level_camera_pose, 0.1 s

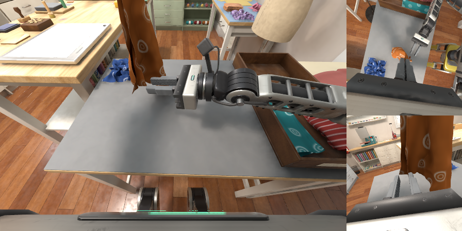R -53 214 264, -95 18 25, 25 -4 97, 24. L -111 -42 345, 42 91 -1, -2 0 -100, 2. Base. Head 0 53. Camera 352, 0 80 61, 100 0 0
R487554316405518525525496597024 L472489336542591499498500400002 B500500500 E500500

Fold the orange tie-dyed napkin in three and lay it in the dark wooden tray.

R486554316405517527527496596024 L472489336542591499498500400006
